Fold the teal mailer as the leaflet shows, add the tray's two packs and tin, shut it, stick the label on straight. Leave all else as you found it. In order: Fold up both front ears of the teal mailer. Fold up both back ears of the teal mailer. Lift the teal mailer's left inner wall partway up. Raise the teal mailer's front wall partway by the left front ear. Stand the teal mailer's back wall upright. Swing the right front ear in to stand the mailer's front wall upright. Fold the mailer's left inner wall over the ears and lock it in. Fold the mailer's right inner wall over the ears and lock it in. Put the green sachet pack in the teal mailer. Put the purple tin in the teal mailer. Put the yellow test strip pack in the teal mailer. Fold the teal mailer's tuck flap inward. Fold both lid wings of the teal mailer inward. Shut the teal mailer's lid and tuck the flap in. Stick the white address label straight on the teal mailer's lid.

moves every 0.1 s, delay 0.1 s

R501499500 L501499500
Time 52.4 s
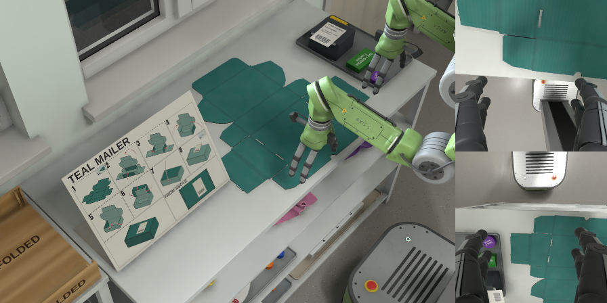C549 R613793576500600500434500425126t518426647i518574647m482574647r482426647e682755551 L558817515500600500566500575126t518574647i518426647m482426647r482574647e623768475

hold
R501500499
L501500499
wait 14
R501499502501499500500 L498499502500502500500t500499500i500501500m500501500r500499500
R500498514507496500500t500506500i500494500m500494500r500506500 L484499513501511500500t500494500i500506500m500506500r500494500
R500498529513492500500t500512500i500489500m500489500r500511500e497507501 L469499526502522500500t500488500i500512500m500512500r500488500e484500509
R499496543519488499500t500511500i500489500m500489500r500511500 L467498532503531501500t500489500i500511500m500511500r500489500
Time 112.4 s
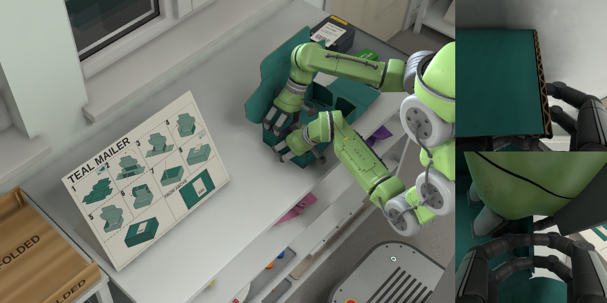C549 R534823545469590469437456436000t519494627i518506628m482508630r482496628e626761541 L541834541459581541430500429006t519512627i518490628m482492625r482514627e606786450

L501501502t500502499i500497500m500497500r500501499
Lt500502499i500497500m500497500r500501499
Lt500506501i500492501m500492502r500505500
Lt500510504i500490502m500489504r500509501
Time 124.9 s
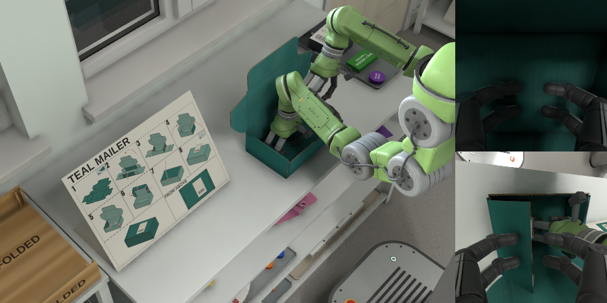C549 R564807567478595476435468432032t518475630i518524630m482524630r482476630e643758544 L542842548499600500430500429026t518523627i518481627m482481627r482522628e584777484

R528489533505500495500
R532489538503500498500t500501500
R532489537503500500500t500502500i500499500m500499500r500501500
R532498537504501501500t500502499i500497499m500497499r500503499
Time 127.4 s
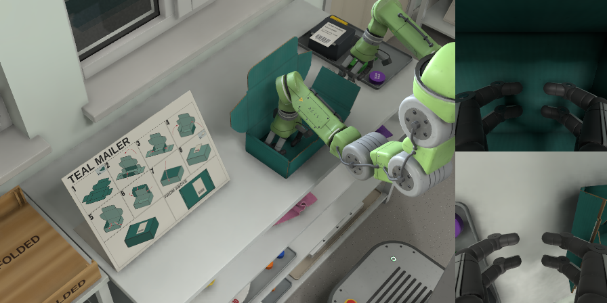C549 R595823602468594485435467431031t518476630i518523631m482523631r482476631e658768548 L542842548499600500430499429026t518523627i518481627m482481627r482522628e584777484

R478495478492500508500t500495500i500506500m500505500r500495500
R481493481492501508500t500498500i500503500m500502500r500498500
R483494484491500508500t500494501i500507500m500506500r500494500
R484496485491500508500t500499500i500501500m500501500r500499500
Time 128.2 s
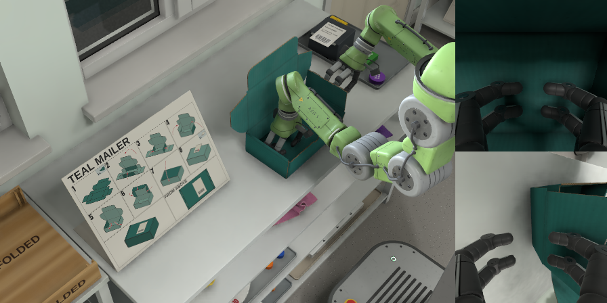C549 R579819585448577464446437444048t519468632i518532632m482532632r482468632e657768547 L542842548499600500430499429026t518523627i518481627m482481627r482522628e584777484

R482503481493500506500t500493509i500513511m500508509r500492509
R480505479495500504500t500497505i500506505m500502502r500498502
R479509478499500501500t500496505i500508507m500504505r500496505
R479514479504500497500t500499501i500505503m500501501r500499501
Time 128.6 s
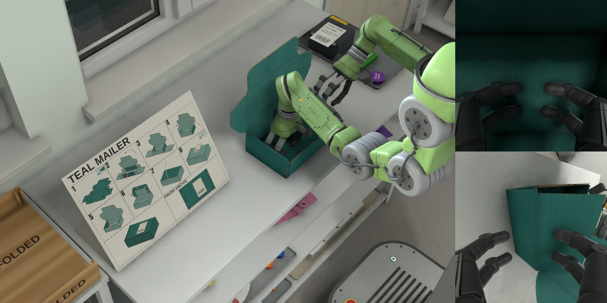C549 R571821576443571459450431448062t519462640i518541641m482538639r482462639e657770544 L542842548499600500430499429026t518523627i518481627m482481627r482522628e584777484

R483514483509500492500t500500499
R488512489513501488500t500502497i500496498m500497497r500503497
R492510493515501488500t500504497i500493501m500497500r500503500
R494509496515501489500t500506497i500488500m500493500r500507500
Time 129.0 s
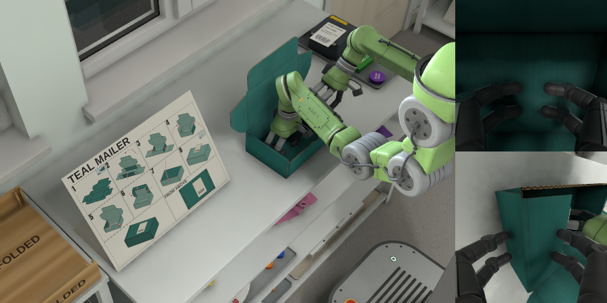C549 R566826571455585472441448438063t519464638i518543642m482537638r482463639e655770541 L542842548499600500430500429026t518523627i518481627m482481627r482522628e584777484

R495510498516502491500
R496510499517503493500
R497510500516503496500i500497500
R498509500514503499500t500502500i500499500
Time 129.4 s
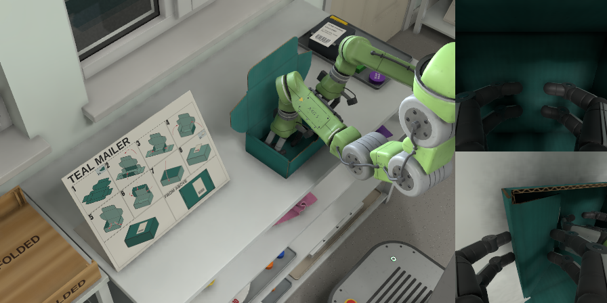C549 R565829570464593495434471430052t519467636i518535643m482532639r482468639e655771536 L542842548499600500430499429026t518523627i518481627m482481627r482522628e584777484

R499508501512502500500
R500507501512502500500m500499500
R501507501511502500500t500502499i500498499m500498499r500502499
R501506502510501501500
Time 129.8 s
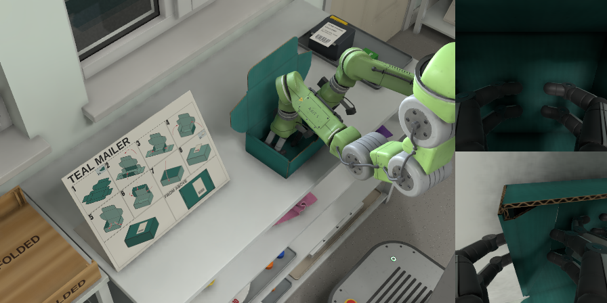C549 R566832571464592513432484428050t519468636i518535642m482531639r482469639e659774533 L542842548499600500430500429026t518523627i518481627m482481627r482522628e584777484

R501505502510501502500
R502505502509501502500i500498500m500501500
R503505503508501502500m500501500
R503505503508501502500i500498500
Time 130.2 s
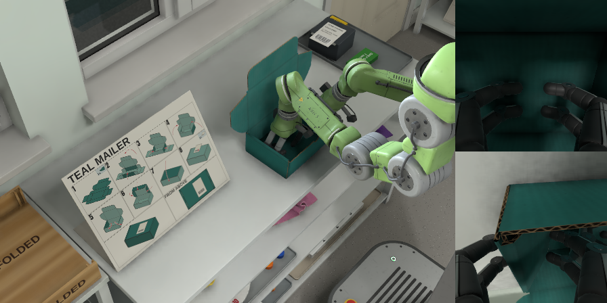C549 R567833572461588526432492427049t519469635i518534642m482530638r482470638e663776530 L542842548499600500430500429026t518523627i518481627m482481627r482522628e584777484

R503505503507501502500t500500499m500500499r500500499
R503504503507500502500i500498499
R503503503505500502500
R502502503503500501500i500498499
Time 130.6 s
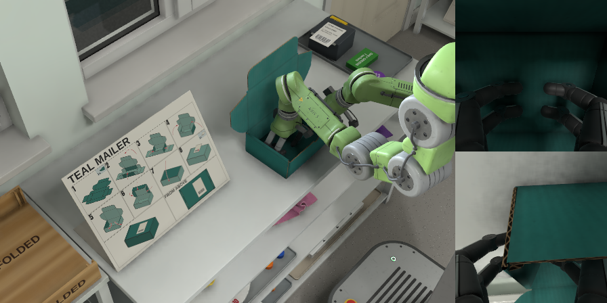C549 R568833572459584535431496427049t519469634i518534641m482530637r482470638e667777528 L542842548499600500430500429026t518523627i518481627m482481627r482522628e584777484

R502503503503500500500
R502503502r500500499
R502502502502500500500t500501499i500496499m500499499r500501499
R502502503502500500500t500502499i500495499m500498499r500502499
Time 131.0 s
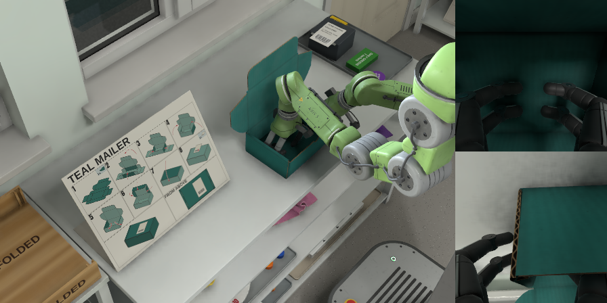C549 R569834573458583538431499427049t519469634i518535641m482530637r482470637e668777528 L542842548499600500430500429026t518523627i518481627m482481627r482522628e584777484

Rt500502499i500493498m500497498r500503499
Rt500502499i500492498m500496499r500504499
Rt500502499i500492498m500496499r500504499
Rt500503499i500491497m500496498r500504498
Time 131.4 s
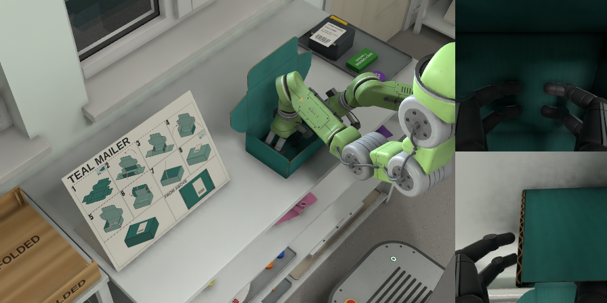C549 R569834573458582539431499427043t519472632i518532640m482526636r482474636e669778528 L542842548499600500430500429026t518523627i518481627m482481627r482522628e584777484

Rt500503499i500491497m500496498r500504498
Rt500513495i500483485m500487490r500513490
Ri500484485m500487490r500513490
Rt500509496i500485488
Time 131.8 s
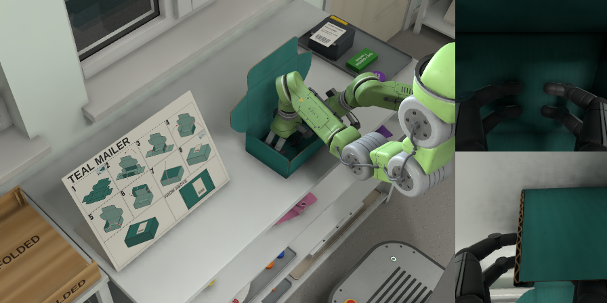C549 R569834573458582539431499427023t518483628i518523631m482516628r482484628e669777528 L542842548499600501430500429026t518523627i518481627m482481627r482521627e584777484

Rt500506498i500487493m500492496r500507496
R500501501500500500500r500508497 L500501501500500500500
Rt500506498i500486493m500490496r500509496
R500501501i500485493 Li500497502
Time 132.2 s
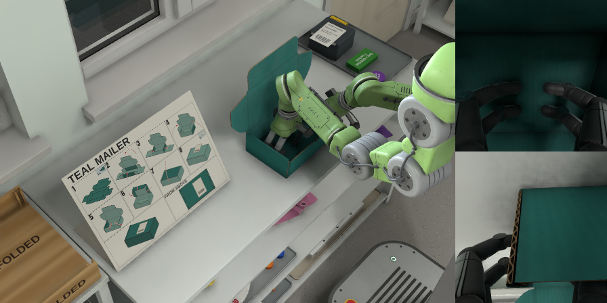C549 R569834574458582539431499428021t519485628i518522630m482516628r482485628e669778528 L541842549499600500430499429029t518523629i518479629m482479629r482522629e584777484

Rt500506497i500485492m500489495r500510495
Rt500507497i500484492m500488494r500511494 L501503499
hold
Rt500508496i500485492m500488494r500512493
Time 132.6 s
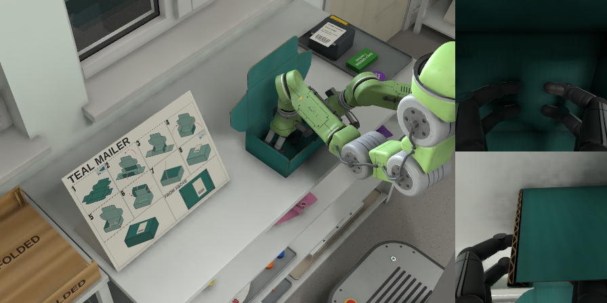C549 R569834574458582539431499428018t519485628i518520630m482515627r482485628e669778528 L541842549499600500430500429029t518523629i518478629m482478629r482522629e584776485

R500500500 L502509496
R499498500501500499500t500508496i500486492m500488494r500513492 L503516494499500499500
R499497500t500509495m500487493r500514492 L503518493
Rr500514491 L503518493
